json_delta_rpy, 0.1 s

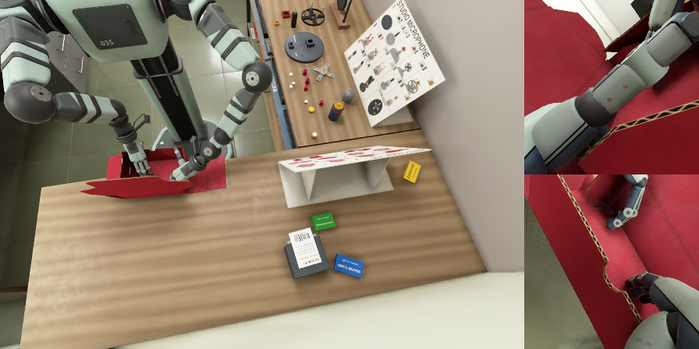R 327 -73 813, -9 -2 -100, 98 18 -9, 81, tips 13 -31 89, 18 110 90, 4 111 91, -10 111 88. L 434 42 813, -1 -40 -92, -51 79 -34, 37, tips 103 -2 27, 18 -52 105, 3 -52 105, -11 -53 102. Base. Camera 830 279 1754, -36 8 -93, 19 98 2

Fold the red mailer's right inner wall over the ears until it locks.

{"right": {"position": {"x": 2.7, "y": 0.3, "z": 0.7}, "rotation": {"roll": 0.1, "pitch": 0.3, "yaw": 0.0}}, "left": {"grip": 0.45}}
